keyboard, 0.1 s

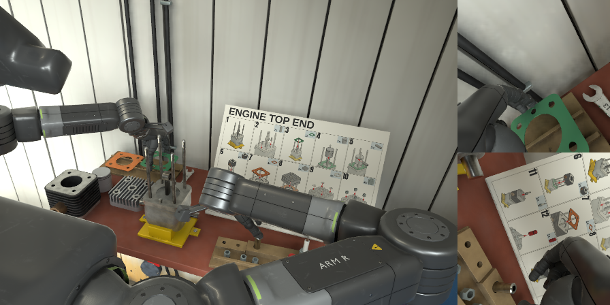R 96 545 575, 50 87 -2, 3 0 100, 15, tips 15 25 124, 16 68 125, 7 43 74, -10 40 66, -21 39 60. L -194 584 903, 0 100 1, -30 1 -96, 91, tips 15 5 124, 24 -100 125, 6 -101 125, -9 -41 61, -22 -40 55. Base. Camera 633, 3 52 85, 100 -5 0

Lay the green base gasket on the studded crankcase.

R> x1 L> d1 r7 s3 x15
